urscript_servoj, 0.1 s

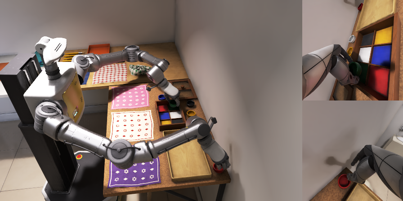R joints 74 40 -46 53 -144 78 -93, 877 -274 871, 29 18 -94, 53 -85 0, 17, tips 15 27 134, 17 73 135, 7 47 81, -11 43 71. L joints 61 58 -49 104 -125 71 -161, 655 192 835, 16 25 -96, -85 53 0, 30, tips 13 -17 134, 17 -77 136, 7 -49 68, -11 -46 61. Torso joints 572. Base. Camera 641 -988 1805, -8 78 -63, 100 8 -4
servoj([1.2907, 0.6944, -0.8041, 0.9235, -2.5115, 1.3688, -1.6153]) # right
rq_move(214) # right
set_thumb([0.015, 0.027, 0.134]) # right
set_index([0.017, 0.073, 0.135]) # right
set_middle([0.007, 0.047, 0.081]) # right
set_ring([-0.011, 0.043, 0.071]) # right
servoj([1.0591, 1.0157, -0.8617, 1.8206, -2.1895, 1.2379, -2.8062]) # left
rq_move(181) # left
set_thumb([0.013, -0.017, 0.134]) # left
set_index([0.017, -0.077, 0.136]) # left
set_middle([0.007, -0.049, 0.068]) # left
set_ring([-0.011, -0.046, 0.061]) # left
set_torso([0.572])
set_base([0.000, 0.000, 0.0000])

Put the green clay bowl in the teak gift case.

rq_move(213) # right
set_index([0.016, 0.074, 0.135]) # right
set_ring([-0.011, 0.043, 0.072]) # right
servoj([1.0511, 1.0134, -0.8662, 1.8200, -2.1986, 1.2288, -2.8033]) # left
rq_move(219) # left
set_thumb([0.014, -0.027, 0.133]) # left
set_index([0.017, -0.068, 0.134]) # left
set_ring([-0.011, -0.045, 0.061]) # left
